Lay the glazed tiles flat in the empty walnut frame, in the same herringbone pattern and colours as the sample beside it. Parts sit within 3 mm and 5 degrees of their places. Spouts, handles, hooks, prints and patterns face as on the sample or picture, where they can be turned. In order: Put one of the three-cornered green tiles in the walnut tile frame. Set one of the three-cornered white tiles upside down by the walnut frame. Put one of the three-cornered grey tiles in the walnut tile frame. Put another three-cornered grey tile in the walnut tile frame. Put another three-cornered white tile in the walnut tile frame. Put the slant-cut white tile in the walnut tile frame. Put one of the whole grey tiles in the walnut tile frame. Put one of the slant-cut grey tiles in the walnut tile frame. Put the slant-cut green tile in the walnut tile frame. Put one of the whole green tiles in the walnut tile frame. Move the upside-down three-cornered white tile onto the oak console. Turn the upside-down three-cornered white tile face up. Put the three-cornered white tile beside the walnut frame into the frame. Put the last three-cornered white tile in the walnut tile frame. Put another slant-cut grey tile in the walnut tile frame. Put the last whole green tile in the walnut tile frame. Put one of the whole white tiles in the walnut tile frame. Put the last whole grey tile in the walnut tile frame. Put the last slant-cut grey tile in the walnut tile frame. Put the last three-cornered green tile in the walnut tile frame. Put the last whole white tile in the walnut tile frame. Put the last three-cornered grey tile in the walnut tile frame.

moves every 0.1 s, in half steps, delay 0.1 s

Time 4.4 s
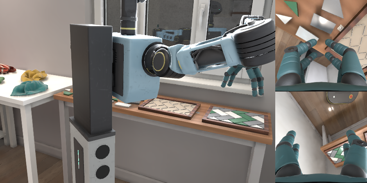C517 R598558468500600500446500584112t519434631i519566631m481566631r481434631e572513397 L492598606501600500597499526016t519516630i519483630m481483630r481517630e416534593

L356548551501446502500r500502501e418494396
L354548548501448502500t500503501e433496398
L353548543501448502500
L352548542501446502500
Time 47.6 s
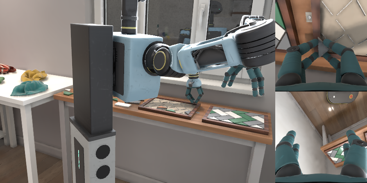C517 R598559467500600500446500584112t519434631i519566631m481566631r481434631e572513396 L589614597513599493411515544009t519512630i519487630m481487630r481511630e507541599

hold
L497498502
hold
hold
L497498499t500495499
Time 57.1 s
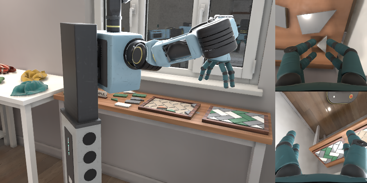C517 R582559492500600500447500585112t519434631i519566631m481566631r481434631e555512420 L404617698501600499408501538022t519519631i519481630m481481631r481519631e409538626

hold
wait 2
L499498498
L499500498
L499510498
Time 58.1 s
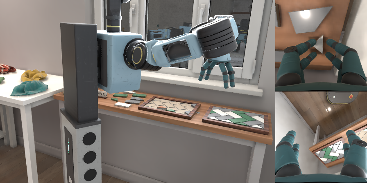C517 R582559492500600500447500585112t519434631i519566631m481566631r481434631e555512420 L404620698500600500408500538022t519519631i519481630m481481631r481519631e412538628

L499516498
L499508498
hold
hold
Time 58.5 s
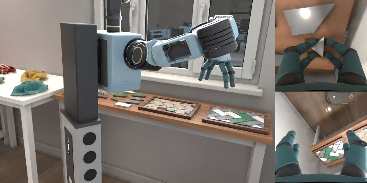C517 R582559492500600500447500585112t519434631i519566631m481566631r481434631e555512420 L404624699500600500408500538022t519519631i519481630m481481631r481519631e414539629

Lr500499500
Lt500496499i500505499m500505499r500494498
Lt500493498i500510497m500510497r500489497
Lt500500501i500499501m500499501r500501501
L499498496t500503501
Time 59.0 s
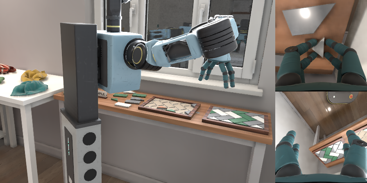C517 R582559492500600500447500585112t519434631i519566631m481566631r481434631e555512420 L404624699500600500408500538013t519515630i519486629m481486629r481513629e414539629

L501498494t500504501i500494502r500507502
Li500497501r500504501
Lm500499500
hold
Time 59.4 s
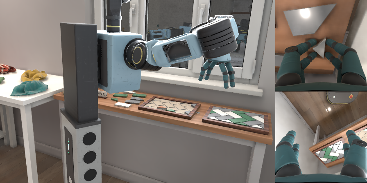C517 R582559491500600500447500585112t519434631i519566631m481566631r481434631e555512420 L404623698500600500408500538021t519519631i519482631m481481631r481518631e413539628

hold
Lt500495500i500505500m500505500r500495500
hold
Lt500495500i500505500m500505500r500494500
Lt500495500i500505500m500505500r500494500
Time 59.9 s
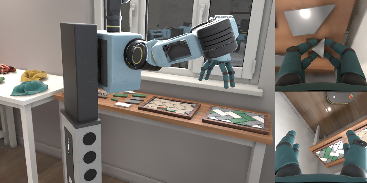C517 R582559491500600500447500585112t519434631i519566631m481566631r481434631e555512420 L404623698500600500408500538013t519515631i519485631m481485631r481515631e413539628

Lt500495500i500505500m500503500r500494500
L501500497t499500500i500503500m500500499r500499500
Lt500497498i500506497m500506497r500494497
Lt500494497i500510495m500512495r500489495
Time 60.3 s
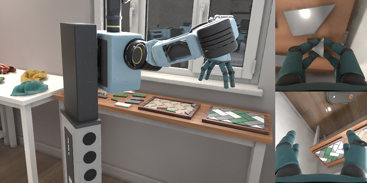C517 R582559491500600500447500585112t519434631i519566631m481566631r481434631e555512420 L404623698500600500407500538010t518514631i519487632m481485631r481514632e413539628

Lt500491496i500513494m500515494r500486494
hold
Lm500513495
hold
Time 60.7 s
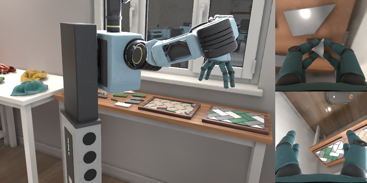C517 R582559492500600500447500585112t519434631i519566631m481566631r481434631e555512420 L404624698500600500408500538007t519512630i519489631m481487631r481512631e413539628

hold
L501492497
L502484496e489492495
L509472489499512498500e474486483
L522460478499528498500
L544454458499554498500
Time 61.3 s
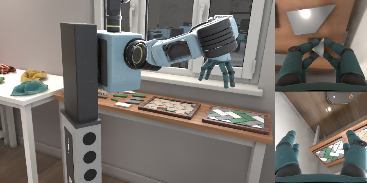C517 R582559492500600500447500585112t519434631i519566631m481566631r481434631e555512420 L405621697501600500409501541007t519512630i519489631m481487631r481512631e409537626

L566452441501574497500
L591460424501588497500
L607470411501594497500
L615484403499596496500e462490458
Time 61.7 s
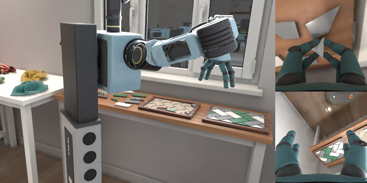C517 R582558491500600500447500585112t519434631i519566631m481566631r481434631e555512421 L417614687501600500434501576007t519512630i519489631m481487631r481512631e399533616

L618492399499596496500e473494467
L618498399498594494500e483498478
L618500399498594494500e494494492
L618502399498596494500e501500502
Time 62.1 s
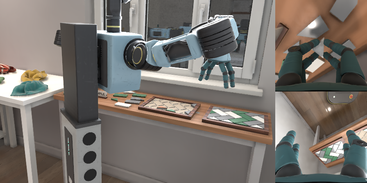C517 R582558491500600500447500585112t519434631i519566631m481566631r481434631e555512421 L437612671502600500485500599007t519512630i519489631m481487631r481512631e395532611

L619502398498596494500e506502508
L619502398500596493500
L619502398501594494500
L618502396501596494500
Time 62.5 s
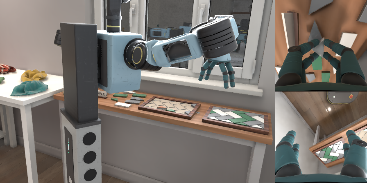C517 R582559491500600500447500585112t519434631i519566631m481566631r481434631e555512420 L457612654504600499541499591007t519512630i519489631m481487631r481512631e397532614

L619500398501596494500
L618500399500596493500
L618500399500594493500
L617502397503594493500
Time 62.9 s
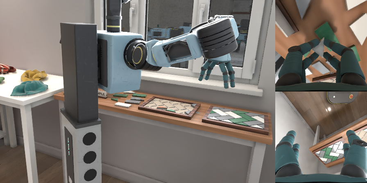C517 R582559491500600500447500585112t519434631i519566631m481566631r481434631e555512420 L478612637506600498584497555007t519512630i519489631m481487631r481512631e406533623

L618500399504594492500
L615500398504596492500
L616500400504596492500e625522556
L616500400504596492500
